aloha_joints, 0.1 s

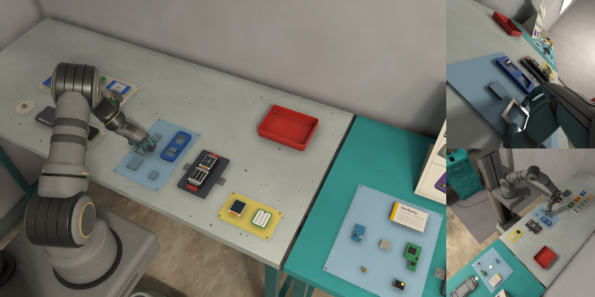R joints -23 57 19 89 129 -73 -21, 435 159 5, 5 -4 -100, 2 -100 4, 22, tips 14 15 91, 14 62 92, 5 38 53. Torso joints 574. Base. Camera -122 -498 962, 53 36 -77, 49 -87 -7
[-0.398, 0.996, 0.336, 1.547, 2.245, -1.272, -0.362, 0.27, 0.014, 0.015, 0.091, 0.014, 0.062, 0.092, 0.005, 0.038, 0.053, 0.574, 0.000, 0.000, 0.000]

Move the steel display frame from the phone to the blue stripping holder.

[-0.397, 0.998, 0.335, 1.549, 2.243, -1.268, -0.361, 0.08, 0.014, 0.023, 0.089, 0.015, 0.053, 0.089, 0.005, 0.038, 0.052, 0.574, 0.000, 0.000, 0.000]
